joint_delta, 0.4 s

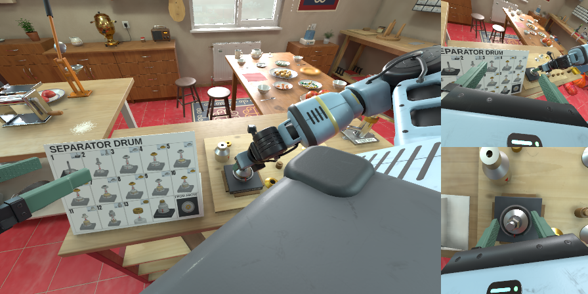R joints -37 109 23 133 -136 55 90, 393 -373 97, 43 -9 -90, -22 -98 0, 68. L joints 87 52 -56 138 65 -50 -141, 415 55 376, 49 -79 -38, -82 -57 12, 110. Torso joints 479. Base. Head -38 44. Camera 127 -51 584, 57 -44 -69, -62 -79 0

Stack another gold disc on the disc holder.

R740337466527653658304500 L500499500499500499500500 B500500500
